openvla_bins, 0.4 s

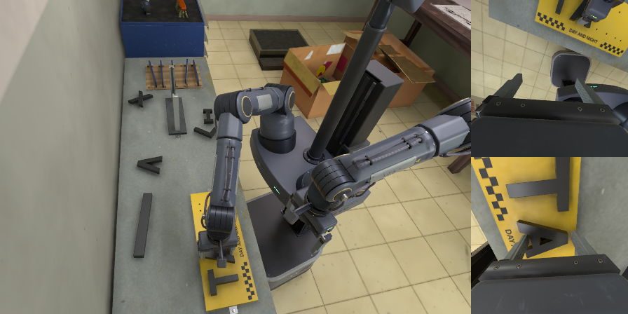R -62 305 913, -10 65 75, -97 9 -21, 87. L 177 193 760, -11 65 75, -46 -71 54, 110. Base. Camera 919, 11 -65 -75

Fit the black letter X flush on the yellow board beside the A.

120 83 108 128 129 129 130 128 128 128 128 128 128 255 128 128 128
